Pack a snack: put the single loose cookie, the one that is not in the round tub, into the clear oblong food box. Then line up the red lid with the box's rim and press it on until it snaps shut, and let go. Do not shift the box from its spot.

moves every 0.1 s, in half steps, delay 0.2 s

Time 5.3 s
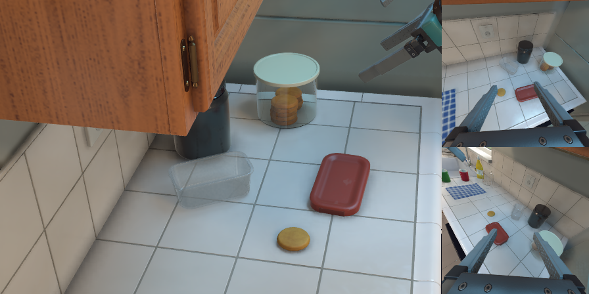C535 R577651572422554467452485587080e637684608 L552637500441567545550487586080e613635423

hold
L496506499503492497500
L492516499510482491500
L484530498516468485500
L478542496523454479500
L474550495529444474500
L472554494531440473500
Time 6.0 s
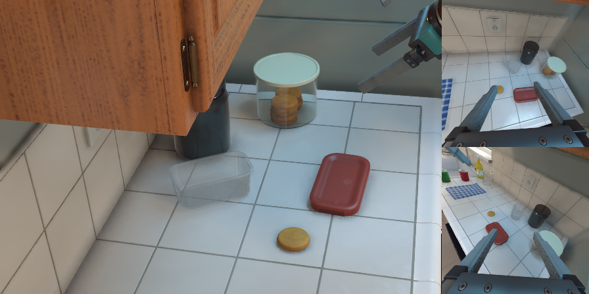C535 R577651572422554467452485587080e637684608 L549643499439569539527472592080e613634423

L472554494531440473500
L474554495531440473500
L474554495531440473500
L477554494529440472500
L476554495529440472500
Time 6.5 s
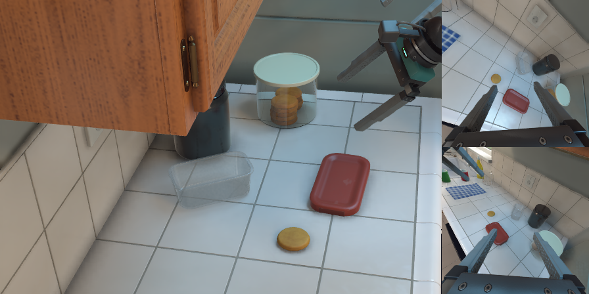C535 R577651572422554467452485587080e637684608 L542658498439575525468447579080e608634425

L476554495531440473500
L476556495531440473500
L478554496531440473500
L477554498531438473500
L477554500531440473500
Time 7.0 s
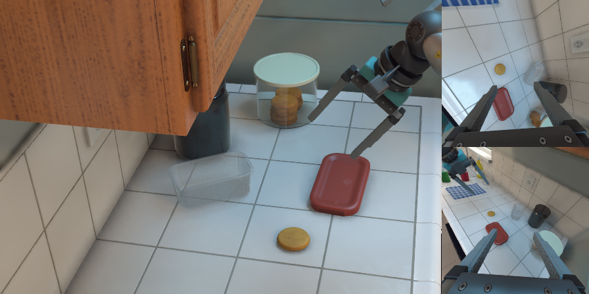C535 R577651572422554467452485587080e637684608 L536673496448584516422446531080e600637429

L477554500532440471500
L477554500530440471500
L477558500529440472500
L476564502529442474500
L475572504528446476500
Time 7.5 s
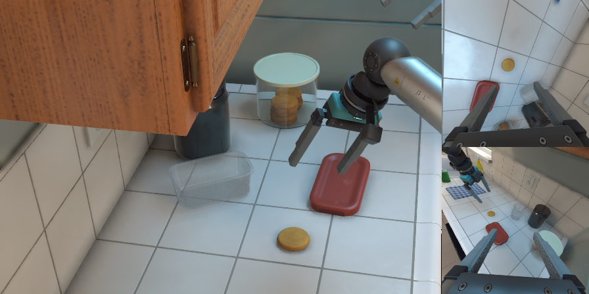C535 R577651572422554467452485587080e637684608 L529688496462591516410468470080e594641434

L475582506527452478500
L476586506522458480500
L478582509516466485500e483520517
L482572508512476490500
L485554505508486495500
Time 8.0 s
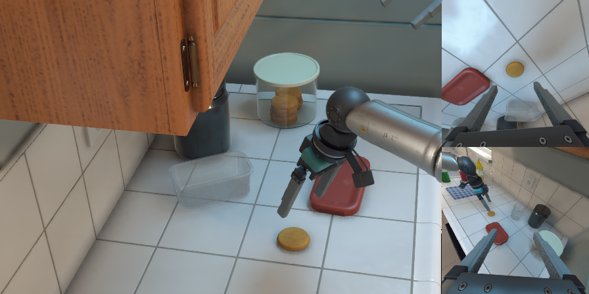C535 R577651572422554467452485587080e637684608 L523710497472594522429495430080e589647438

L493536502503492497500
hold
hold
L500498500
hold
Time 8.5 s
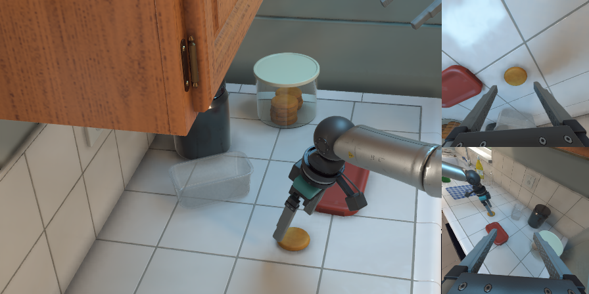C535 R577651572422554467452485587080e637684608 L521718498473593523434500425080e587650440

hold
L498512499500500500493
L498526499
L498536499
L496536499502500501500
L496530500
L497520503
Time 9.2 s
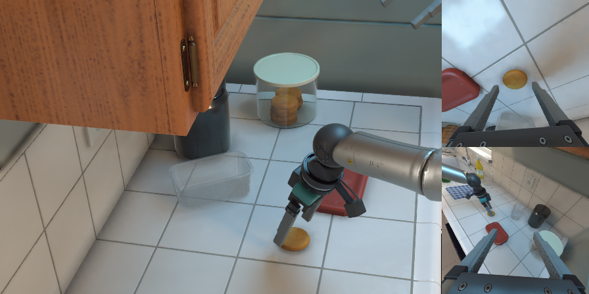C535 R577651572422554467452485587080e637684608 L521724498473593524434500425073e587652441

L499510502
hold
hold
L500504500501500498484
hold
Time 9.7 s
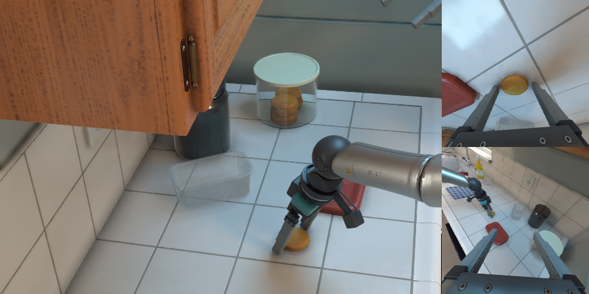C535 R577651572422554467452485587080e637684608 L520727498472593524434500425073e586653442

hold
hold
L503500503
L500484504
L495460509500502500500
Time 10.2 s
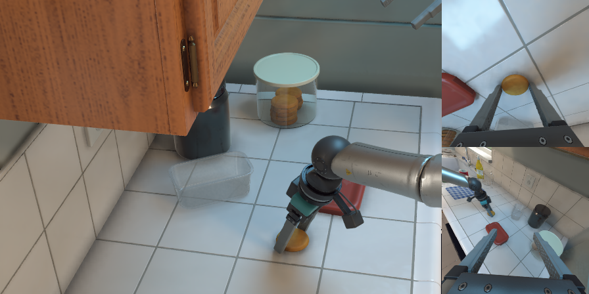C535 R577651572422554467452485587080e637684608 L520727498473593524434500425060e586653442

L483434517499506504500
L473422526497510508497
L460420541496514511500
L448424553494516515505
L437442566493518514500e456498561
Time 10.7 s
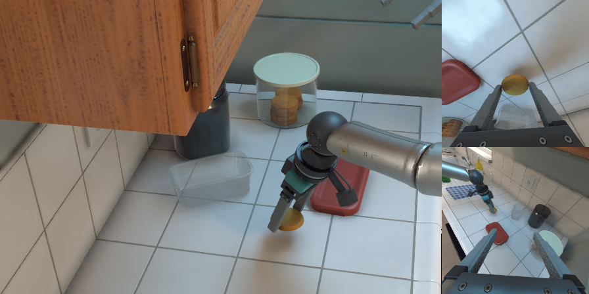C535 R577651572422554467452485587080e637684608 L516713502471593524430497429061e583651445

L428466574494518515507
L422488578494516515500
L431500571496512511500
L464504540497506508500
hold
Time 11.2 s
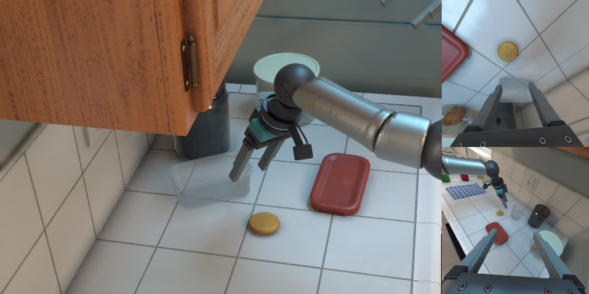C535 R577651572422554467452485587080e637684608 L498702521464590525421484441058e571652466

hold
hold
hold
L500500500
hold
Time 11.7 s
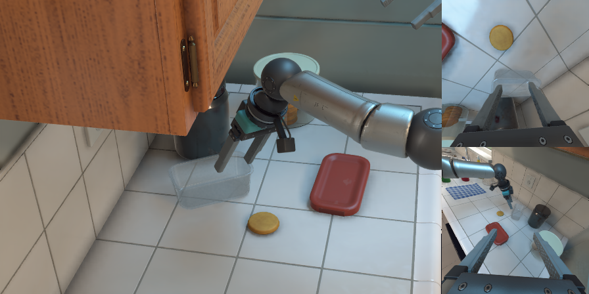C535 R577651572422554467452485587080e637684608 L495703524462589524420482442058e571652467

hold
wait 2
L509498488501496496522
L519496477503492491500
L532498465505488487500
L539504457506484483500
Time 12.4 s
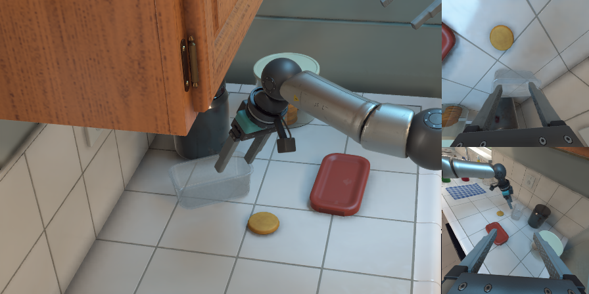C535 R577651572422554467452485587080e637684608 L496702523463590524421483441066e571652465

L541522453507482481500
L537544456504484482500
L528558465504490489500
L516560478503494492500
L509552488
